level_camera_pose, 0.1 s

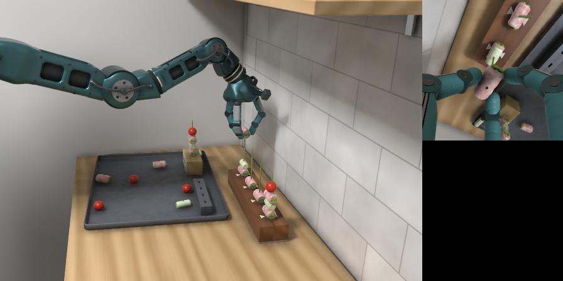R 94 408 1178, 9 100 2, -98 9 -20, 29, tips 0 -23 152, 20 11 151, -19 11 152. Base. Camera 587, 0 35 94, 100 -1 0
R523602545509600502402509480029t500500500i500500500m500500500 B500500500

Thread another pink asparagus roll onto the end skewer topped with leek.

R523604544509600502402509480014t500503499i500497500m500498500
